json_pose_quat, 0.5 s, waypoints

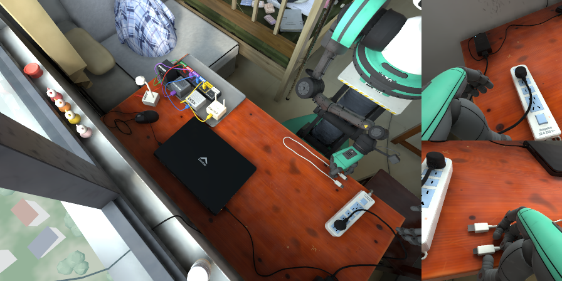R 398 137 -4, 18 33 -93, 88 -48 0, 16, tips 19 25 106, 17 69 107, 6 44 74, -10 40 66, -21 39 60. L 455 333 143, 2 -37 -93, -100 -1 -1, 80, tips 15 1 124, 21 -94 125, 4 -95 125, -13 -95 122, -28 -95 106. Base. Camera 920 -56 878, -26 -31 -91, -72 70 -3
{"right": {"position": [0.398, 0.137, -0.004], "rotation": [0.098, -0.843, -0.501, -0.167], "gripper": 0.016, "thumb": [0.019, 0.025, 0.106], "index": [0.017, 0.069, 0.107], "middle": [0.006, 0.044, 0.074], "ring": [-0.010, 0.040, 0.066], "little": [-0.021, 0.039, 0.060]}, "left": {"position": [0.455, 0.333, 0.143], "rotation": [0.127, 0.696, -0.693, 0.138], "gripper": 0.080, "thumb": [0.015, 0.001, 0.124], "index": [0.021, -0.094, 0.125], "middle": [0.004, -0.095, 0.125], "ring": [-0.013, -0.095, 0.122], "little": [-0.028, -0.095, 0.106]}, "base": [0.000, 0.000, 0.000]}

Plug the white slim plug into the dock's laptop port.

{"right": {"position": [0.395, 0.138, -0.007], "rotation": [0.116, -0.756, -0.628, -0.146], "gripper": 0.010, "thumb": [0.017, 0.030, 0.105], "index": [0.018, 0.062, 0.106], "middle": [0.006, 0.044, 0.071], "ring": [-0.010, 0.040, 0.063], "little": [-0.020, 0.039, 0.057]}, "left": {"position": [0.456, 0.333, 0.143], "gripper": 0.081, "index": [0.021, -0.095, 0.125], "middle": [0.004, -0.094, 0.125], "ring": [-0.013, -0.096, 0.122], "little": [-0.028, -0.095, 0.107]}}
